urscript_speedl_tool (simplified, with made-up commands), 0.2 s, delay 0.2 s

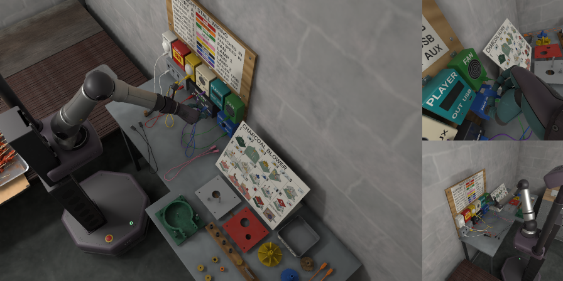R -11 1394 962, 63 56 54, 65 0 -76, 4, tips 19 33 106, 18 59 108, 7 45 63, -10 43 56, -22 42 51. Base. Camera 1634, 1 87 50, 100 -1 0

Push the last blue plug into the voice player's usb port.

speedl(in_tool([-0.026, 0.001, 0.075, -0.01, -0.50, 0.01]), a=5)
rq_move(255)
set_thumb([-0.008, -0.030, 0.018])
set_index([-0.007, 0.029, 0.018])
set_middle([0.000, 0.000, 0.000])
set_ring([0.001, 0.004, -0.005])
set_little([0.000, 0.000, 0.000])
set_base([0.000, 0.000, 0.00])
